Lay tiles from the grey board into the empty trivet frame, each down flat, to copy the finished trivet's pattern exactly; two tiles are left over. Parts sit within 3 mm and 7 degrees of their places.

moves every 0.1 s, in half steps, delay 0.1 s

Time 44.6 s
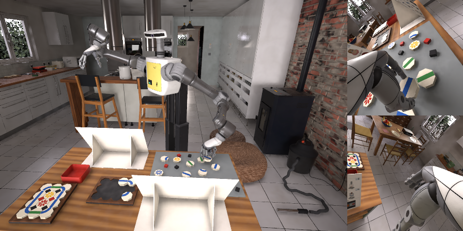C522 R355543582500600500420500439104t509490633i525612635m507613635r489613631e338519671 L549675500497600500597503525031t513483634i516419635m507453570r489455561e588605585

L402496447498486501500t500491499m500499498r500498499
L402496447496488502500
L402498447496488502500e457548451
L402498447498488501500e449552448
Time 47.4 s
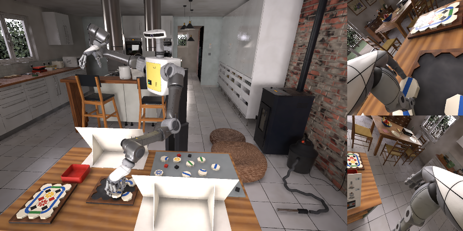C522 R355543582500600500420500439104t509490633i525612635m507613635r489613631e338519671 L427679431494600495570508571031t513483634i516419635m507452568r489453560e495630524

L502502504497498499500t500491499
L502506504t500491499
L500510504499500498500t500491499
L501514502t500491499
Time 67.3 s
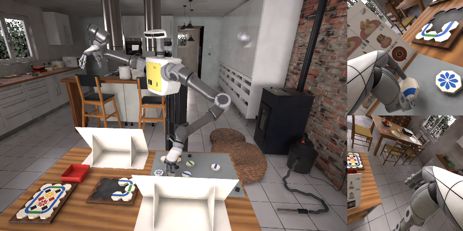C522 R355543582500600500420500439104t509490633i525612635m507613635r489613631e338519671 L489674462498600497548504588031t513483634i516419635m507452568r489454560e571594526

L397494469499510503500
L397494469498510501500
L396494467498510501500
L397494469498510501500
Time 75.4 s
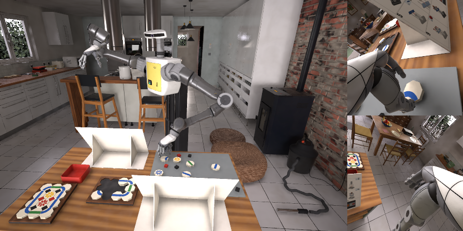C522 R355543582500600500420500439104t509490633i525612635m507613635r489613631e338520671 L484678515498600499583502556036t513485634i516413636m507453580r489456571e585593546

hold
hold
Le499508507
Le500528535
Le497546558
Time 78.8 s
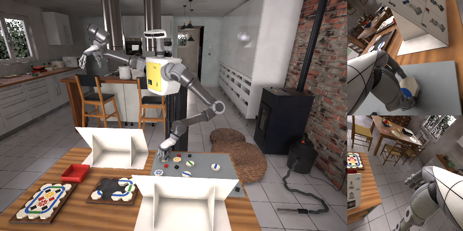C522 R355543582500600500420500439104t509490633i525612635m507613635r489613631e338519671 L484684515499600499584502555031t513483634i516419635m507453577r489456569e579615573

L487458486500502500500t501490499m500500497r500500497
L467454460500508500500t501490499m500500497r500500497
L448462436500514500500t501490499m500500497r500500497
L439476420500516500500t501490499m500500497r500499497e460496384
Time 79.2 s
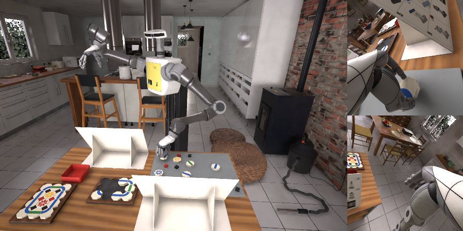C522 R355543582500600500420500439104t509490633i525612635m507613635r489613631e338519671 L479676509498600499586502551031t513483634i516420635m507453573r489456566e577613559

L434488413499518503500e450498386
L432494414499518503500t501491499m500500497r500499497e445492389
L429494418499518503500e437488392
L426494421499518503500t501490499m500499497r500499498e432486399
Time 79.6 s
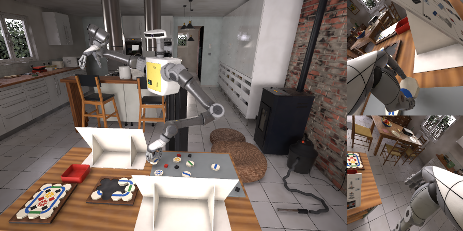C522 R355543581500600500420500439104t509490633i525612635m507613635r489613631e338519671 L464675490498600499592502540031t513483634i516420635m507453570r489455562e565611535

L423496424497518503500e425488408
L420496428497516503500t501491499r500499499
L416496432499516503500
L410496439499518503500
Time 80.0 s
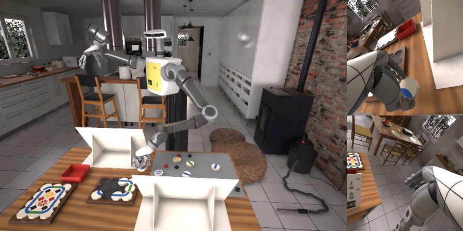C522 R355543582500600500420500439104t509490633i525612635m507613635r489613631e338519671 L447675474496600499596504527031t513483634i516420635m507452568r489454560e548608517

L405496448499518503500
L400496456499518503500
L396496467499518503500
L396498478499516503500
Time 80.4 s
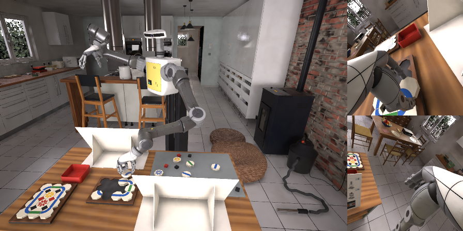C522 R355543582500600500420500439104t509490633i525612635m507613635r489613631e338519671 L426675462494600500599505514031t513483634i516420635m507452568r489454560e525607506

L403502488499516503500
L415506496497514503500
L436510499496510502500
L462516503498506501500
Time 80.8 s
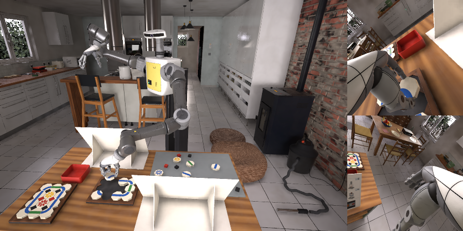C522 R355543582500600500420500439104t509490633i525612635m507613635r489613631e338519671 L406677459493600501600507503031t513483634i516420635m507452568r489454560e506608503

L480514504
hold
hold
hold
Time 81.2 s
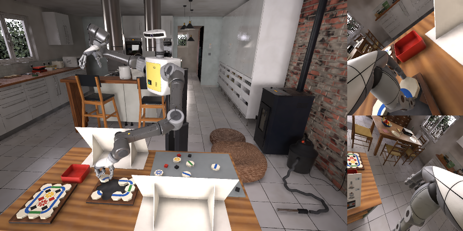C522 R355543582500600500420500439104t509490633i525612635m507613635r489613631e338519671 L402679459493600501600507501031t513483634i516420635m507452568r489454560e502609504

hold
L500500500
L500502500
L501502502
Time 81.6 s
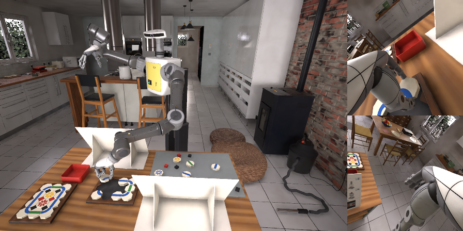C522 R355543582500600500420500439104t509490633i525612635m507613635r489613631e338519671 L402680459493600500600507501031t513483634i516420635m507452568r489454560e502609504

L501504502t501491499
L502508504t501490499
L502512504t501490499
L502512504t500491499
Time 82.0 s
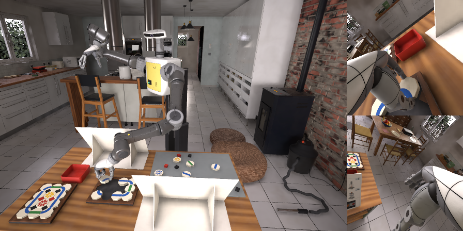C522 R355543582500600500420500439104t509490633i525612635m507613635r489613631e338519671 L402682459493600500600507501031t513483634i516419635m507452568r489454560e501610504

L499508503
Lt500491499i501508500
hold
hold
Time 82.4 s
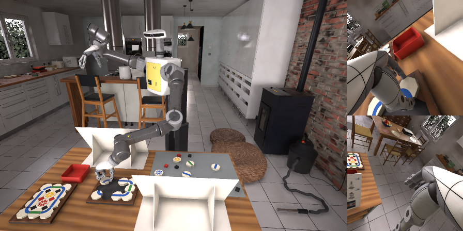C522 R355543582500600500420500439104t509490633i525612635m507613635r489613631e338519671 L402683459493600500600507501032t513483634i516419636m507452568r489454560e500610505

Lt501490499
Lt500493499i500506499
Lt500498500i500502500
Lt500501500i500499500
hold
Lt500501500i500499500
Lt500501500i500499500
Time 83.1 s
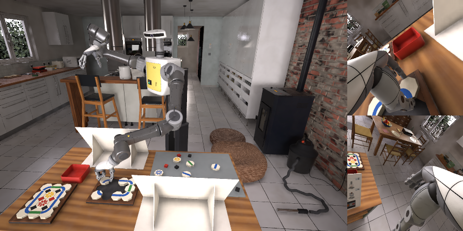C522 R355543582500600500420500439104t509490633i525612635m507613635r489613631e338519671 L402683459493600500600507501034t513485634i516418636m507452568r489454560e500611505

Lt499503500i500497500
Lt499504500i500496500
Lt500502500i500495500m500501505r500502504
Lt500499500i500497500m500501506r500503507
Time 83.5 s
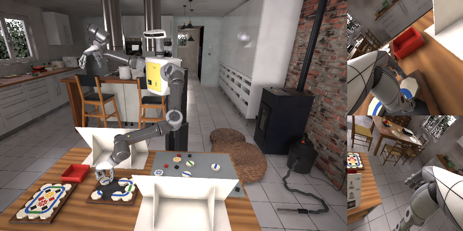C522 R355543582500600500420500439104t509490633i525612635m507613635r489613631e338519671 L402684459493600500600507501039t512488634i516414636m507452568r489454560e500611505

Lt500498500i500499500m500500506r500502508
L503496503t500498500m500500507r500501506
L503490503m500500506r500500504
L503476503
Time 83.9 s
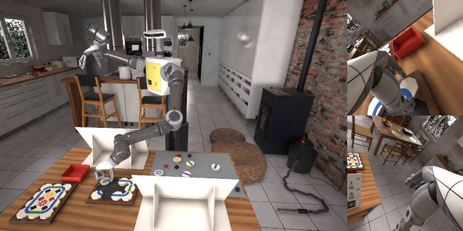C522 R355543582500600500420500439104t509490633i525612635m507613635r489613631e338519671 L402683459493600500600507501037t513486634i516412636m507453577r489457570e501610504

L506464504500502500500m500500502
L525462507500508500500
L548466510500516500500
L575476511500524500500
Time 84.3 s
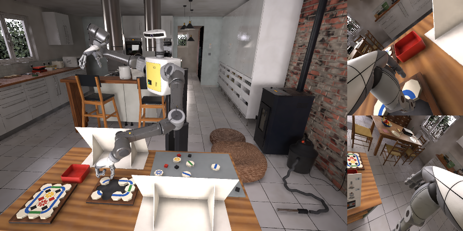C522 R355543582500600500420500439104t509490633i525612635m507613635r489613631e338519671 L406677460493600500600507497037t513486634i516412636m507453580r489457571e508607502

L596486515501528497500
L606494517501532497500
L608496516502532499500
L608498516502532499500
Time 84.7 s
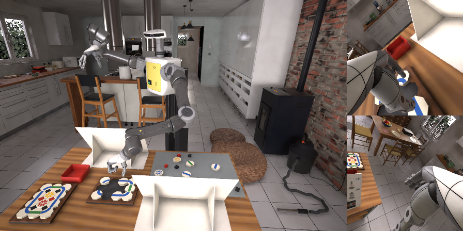C522 R355543582500600500420500439104t509490633i525612635m507613635r489613631e338519671 L426674462494600501597506476037t513486634i516412636m507453580r489457571e524602501

L608498516501534497500
L607498519501534497500
L607498519501534497500
L608498516501534497500
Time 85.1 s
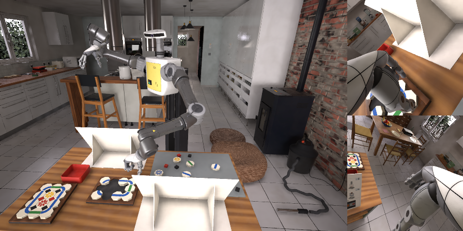C522 R355543582500600500420500439104t509490633i525612635m507613635r489613631e338519671 L448674465495600501588505454037t513486634i516412636m507453580r489457571e537597503

L608498516501532497500
L608498518501532497500
L608498518501534497500
L608498516501534497500
